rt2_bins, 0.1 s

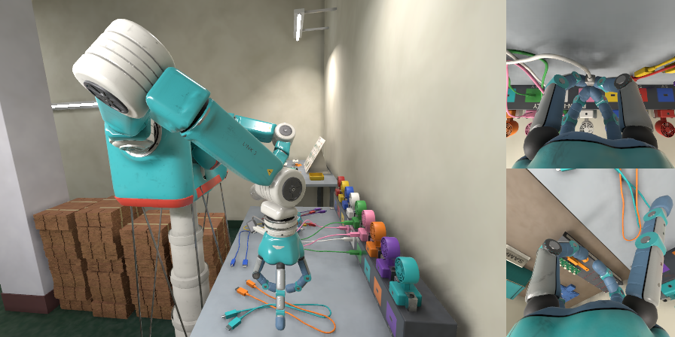R 408 -383 132, -1 0 -100, 100 9 -1, 13, tips 0 -13 111, 90 0 114, 0 13 111, -92 0 112. L 418 143 33, 71 5 -70, -55 67 -50, 4, tips 0 13 120, 14 0 121, 0 -5 117, -4 0 116. Base. Camera 466 -827 465, -22 96 -19, 97 22 -5

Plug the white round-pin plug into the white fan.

0 128 128 128 128 128 128 228 128 128 128 128 128 128 128 128 128 128 128 128 128 128 125 128 128 128 255 128 132 132 133 128 135 128 124 133 124 128 133 128 128 128
